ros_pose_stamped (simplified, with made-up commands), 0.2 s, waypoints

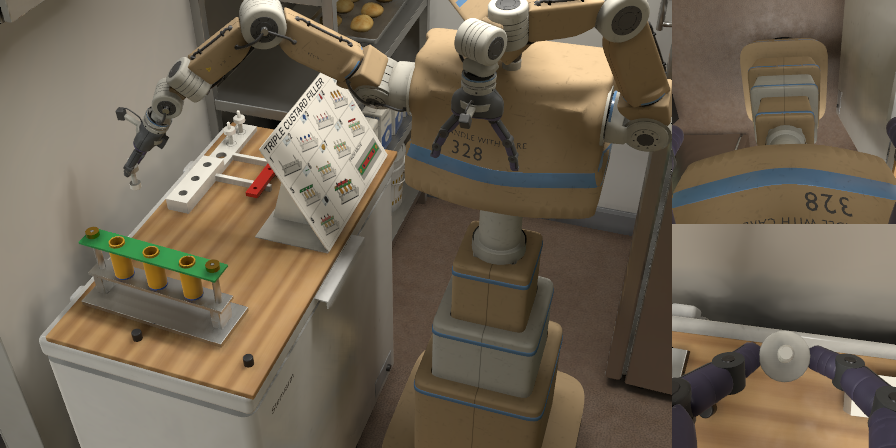R 240 -814 219, 4 -54 -84, -100 -8 0, 25, tips 0 -21 146, 0 21 146. L 284 -10 434, 0 0 -100, 0 -100 0, 126, tips 0 75 146, 0 -74 147. Base. Camera 1638 288 1390, -72 -31 -63, -36 93 -5
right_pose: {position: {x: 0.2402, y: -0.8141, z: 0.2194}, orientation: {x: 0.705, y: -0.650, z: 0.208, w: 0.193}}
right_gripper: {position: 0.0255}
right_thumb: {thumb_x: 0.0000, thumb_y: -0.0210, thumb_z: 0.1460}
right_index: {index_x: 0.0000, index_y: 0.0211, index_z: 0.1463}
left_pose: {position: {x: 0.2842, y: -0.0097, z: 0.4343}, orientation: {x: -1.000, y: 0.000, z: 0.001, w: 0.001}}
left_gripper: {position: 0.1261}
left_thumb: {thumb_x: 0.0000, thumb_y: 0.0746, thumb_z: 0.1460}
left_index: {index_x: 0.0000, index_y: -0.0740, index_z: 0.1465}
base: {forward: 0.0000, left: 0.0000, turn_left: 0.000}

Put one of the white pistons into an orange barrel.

right_pose: {position: {x: 0.2915, y: -0.8082, z: 0.2353}, orientation: {x: 0.750, y: -0.595, z: 0.225, w: 0.178}}
right_gripper: {position: 0.0105}
right_thumb: {thumb_x: 0.0000, thumb_y: -0.0067, thumb_z: 0.1411}
right_index: {index_x: 0.0000, index_y: 0.0020, index_z: 0.1393}
left_pose: {position: {x: 0.2840, y: -0.0099, z: 0.4343}, orientation: {x: -1.000, y: 0.000, z: 0.002, w: 0.001}}
base: {forward: -0.0001, left: -0.0001, turn_left: 0.000}
